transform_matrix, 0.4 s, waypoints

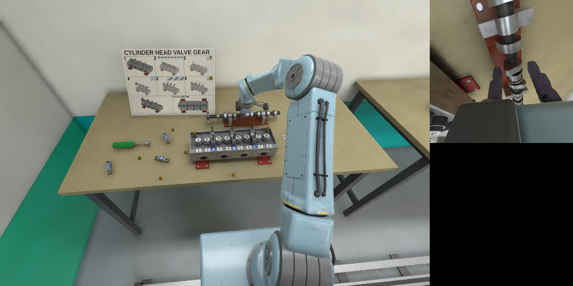R 690 -14 65, 22 -1 -98, 98 0 22, 41. Base. Camera 17 178 672, 64 -5 -76, -8 -100 0
matrix: 0.001 0.976 0.217 0.690 1.000 0.001 -0.009 -0.014 -0.009 0.217 -0.976 0.065; gripper: 0.041
base: 0.000 0.000 0.000

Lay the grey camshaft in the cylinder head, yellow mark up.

matrix: 0.003 0.976 0.218 0.699 1.000 -0.001 -0.010 -0.014 -0.009 0.218 -0.976 0.047
